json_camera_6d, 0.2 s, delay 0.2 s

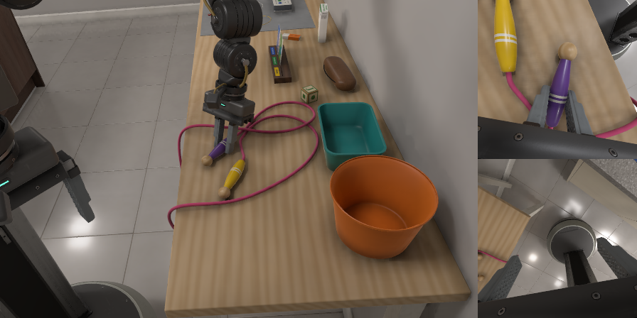R -223 92 438, 6 74 67, -68 52 -51, 110. L -35 -32 931, -13 88 46, -79 -37 48, 23. Camera 610, -6 -74 -67
{"right": {"position": [-0.223, 0.092, 0.438], "rotation": [0.726, 0.426, -0.540, -0.685, 0.518, -0.513], "gripper": 0.110}, "left": {"position": [-0.035, -0.032, 0.931], "rotation": [-0.594, 0.302, -0.745, -0.794, -0.368, 0.484], "gripper": 0.023}}

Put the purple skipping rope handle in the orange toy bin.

{"right": {"position": [-0.223, 0.092, 0.438], "rotation": [0.726, 0.426, -0.540, -0.685, 0.518, -0.512], "gripper": 0.110}, "left": {"position": [-0.042, -0.039, 0.913], "rotation": [-0.589, 0.313, -0.745, -0.799, -0.363, 0.479], "gripper": 0.000}}
